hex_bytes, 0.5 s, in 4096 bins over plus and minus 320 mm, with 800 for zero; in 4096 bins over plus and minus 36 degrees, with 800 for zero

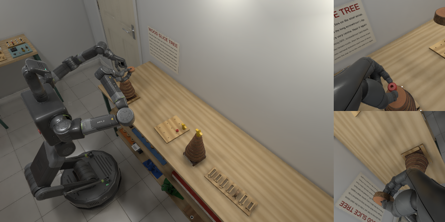R -259 871 1118, 57 0 82, 0 100 0, 8, tips 15 35 125, 24 59 125, 7 58 126, -10 43 56, -22 42 51. L -338 977 1255, 15 91 -39, -91 -3 -42, 8, tips 16 -30 124, 16 -63 124, 7 -44 67, -10 -41 61, -21 -40 54. Base. Camera 1253, 0 75 66, 100 0 0

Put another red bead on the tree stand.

800800800800800800FFF8008008008008008008008008008008008008008008007A27FB8D2800800800FFF7F77FE7FD800800800800800800800800800800800800800800800
